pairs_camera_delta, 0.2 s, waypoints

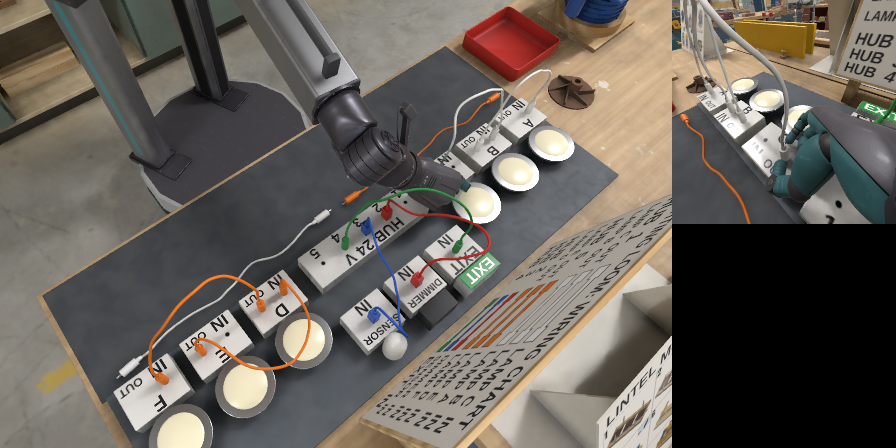R 190 -92 880, 16 -15 98, 89 44 -8, 10, tips 18 26 104, 17 69 105, 7 33 77, -8 29 70, -18 31 63. Base. Camera 769, 1 -49 -87

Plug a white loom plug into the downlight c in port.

position x=-2 y=+1 z=-15 rotation rx=+0.6 ry=-0.4 rz=+0.3 grip=+4 thumb thumb_x=-1 thumb_y=-3 thumb_z=+0 index index_x=-1 index_y=+4 index_z=+1 middle middle_x=-1 middle_y=+2 middle_z=+7 ring ring_x=+0 ring_y=+2 ring_z=+6 little little_x=+0 little_y=+1 little_z=+6 | base forward=+0 left=+0 turn_left=+0.0
